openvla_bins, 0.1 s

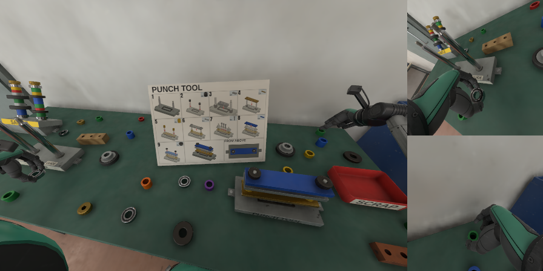R 542 -49 603, -29 39 88, 77 -45 45, 29, tips 15 16 124, 15 77 126, 6 43 75, -10 40 66, -22 39 60. L -572 129 460, 4 73 68, 49 58 -65, 34, tips 15 -22 124, 24 -71 125, 6 -71 125, -10 -40 60, -21 -39 54. Base. Head 13 33. Camera 445, -4 -74 -67

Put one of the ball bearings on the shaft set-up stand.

128 128 128 128 128 128 78 128 128 128 128 128 128 128 128 128 128 128 128 128 128 128 122 113 122 128 129 129 52 128 128 128 128 128 128 128 128 128 128 128 128 128 128 128 128 128 128 128 128
